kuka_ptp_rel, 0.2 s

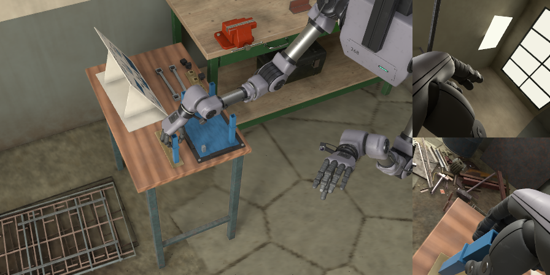R joints 35 9 62 0 -61 12, 669 -377 130, 0 0 -100, 97 -26 0, 25, tips 15 26 124, 22 66 125, 5 65 126, -11 40 66, -27 37 59. L joints 20 9 124 158 47 -167, 627 257 480, 83 35 -43, -44 -4 -90, 96, tips 15 12 123, 26 -105 124, 5 -106 125, -16 -106 122, -40 -102 103. Torso joints 548. Base. Camera 1343 612 1569, -42 -49 -76, -77 64 1

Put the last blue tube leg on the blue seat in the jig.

R: PTP_REL {A1 -0.03, A2 0.04, A3 -0.83, A4 0.03, A5 0.87, A6 -0.01}
R: GRIP(16.3)
R: SET_thumb({thumb_x 0.0, thumb_y 3.1, thumb_z 0.1})
R: SET_index({index_x -0.3, index_y -3.4, index_z 0.0})
R: SET_middle({middle_x 0.0, middle_y -4.1, middle_z 0.0})
L: PTP_REL {A1 0.00, A2 -0.05, A3 0.00, A4 -0.02, A5 -0.01, A6 -0.02}
